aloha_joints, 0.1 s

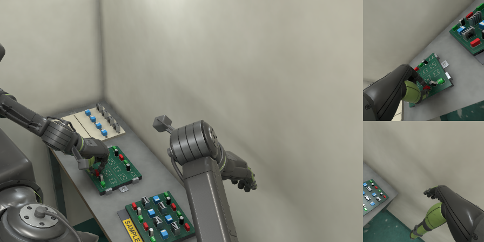R joints 65 66 -38 131 -111 98 -127, 411 -269 309, 0 0 -100, 100 0 0, 96, tips 15 -12 123, 21 106 124, 4 106 125, -13 107 122, -28 104 102. L joints 48 54 -82 126 16 -78 73, 407 197 38, 3 14 -99, -100 7 -2, 0, tips 15 -37 124, 16 -56 125, 7 -45 63, -10 -42 56, -22 -42 51. Torso joints 450. Base. Camera -88 -646 940, 57 57 -59, 73 -68 6
[0.846, 0.937, -1.433, 2.203, 0.273, -1.369, 1.269, 0.00, 0.015, -0.037, 0.124, 0.016, -0.056, 0.125, 0.007, -0.045, 0.063, -0.010, -0.042, 0.056, -0.022, -0.042, 0.051, 1.137, 1.159, -0.668, 2.290, -1.932, 1.705, -2.218, 1.00, 0.015, -0.012, 0.123, 0.021, 0.106, 0.124, 0.004, 0.106, 0.125, -0.013, 0.107, 0.122, -0.028, 0.104, 0.102, 0.450, 0.000, 0.000, 0.000]

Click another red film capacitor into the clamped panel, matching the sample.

[0.842, 0.940, -1.433, 2.202, 0.267, -1.362, 1.272, 0.00, 0.016, -0.046, 0.121, 0.018, -0.046, 0.122, 0.007, -0.045, 0.063, -0.010, -0.042, 0.056, -0.021, -0.042, 0.051, 1.137, 1.159, -0.668, 2.290, -1.932, 1.705, -2.218, 1.00, 0.015, -0.012, 0.123, 0.021, 0.106, 0.124, 0.004, 0.106, 0.125, -0.013, 0.107, 0.122, -0.028, 0.104, 0.102, 0.450, 0.000, 0.000, 0.000]
